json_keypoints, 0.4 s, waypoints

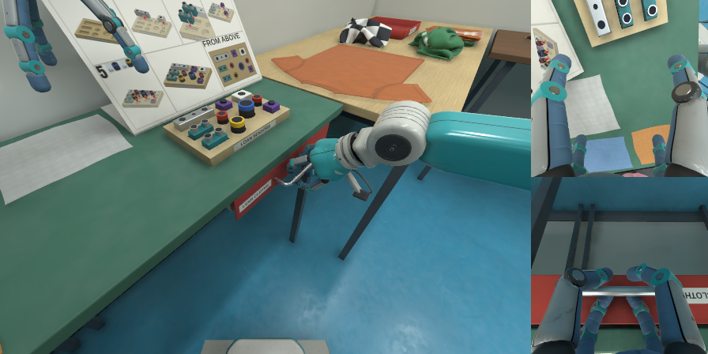R 487 -78 715, 42 50 -76, -19 87 46, 27, tips 0 -19 123, 20 0 123, 0 20 123, -19 0 124. L 459 232 951, 0 -1 -100, -22 -98 1, 126, tips 0 73 123, 73 0 123, 0 -73 123, -73 0 123. Base. Head 0 46. Camera 157 0 1038, 70 0 -72, 0 -100 0
{"right": {"points": [436.8, -137.9, 805.6, 491.6, -98.2, 703.8, 482.5, -57.9, 725.3], "thumb": [0.0, -19.5, 123.2], "index": [20.1, 0.0, 123.3], "middle": [0.0, 20.5, 123.1], "ring": [-19.3, 0.0, 123.6]}, "left": {"points": [458.5, 232.9, 1070.9, 442.9, 160.7, 951.4, 474.5, 303.3, 950.4], "thumb": [0.0, 72.7, 123.1], "index": [72.8, 0.0, 123.1], "middle": [0.0, -72.8, 123.1], "ring": [-72.8, 0.0, 123.1]}, "base": [0.0, 0.0, 0.000], "head": [0.000, 0.801]}

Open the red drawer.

{"right": {"points": [436.8, -138.1, 805.6, 490.0, -91.9, 707.2, 484.0, -64.7, 721.8], "thumb": [0.0, -11.3, 123.2], "index": [11.3, 0.0, 123.4], "middle": [0.0, 12.6, 123.2], "ring": [-10.0, 0.0, 123.8]}, "left": {"points": [458.5, 232.8, 1070.8, 443.0, 160.6, 951.3, 474.6, 303.3, 950.4]}, "head": [-0.002, 0.801]}
